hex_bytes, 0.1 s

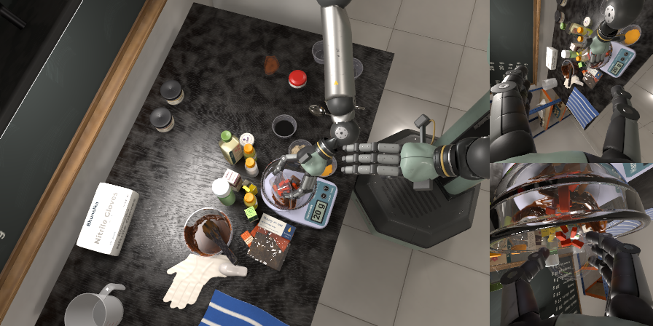R 16 1110 293, -69 56 -45, 49 -9 -87, 67, tips 0 -45 145, 23 31 146, 0 40 147, -23 35 146. L 193 816 248, -74 66 15, 66 75 -3, 126, tips 0 76 145, 23 -74 147, 0 -74 147, -23 -74 147. Camera 1238, -9 95 31, 100 9 0

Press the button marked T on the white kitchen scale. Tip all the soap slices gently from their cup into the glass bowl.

7F48047E57F176E7C3946800800800800800800800800800800800800800800800800800800000800800800800800800800800800800800800
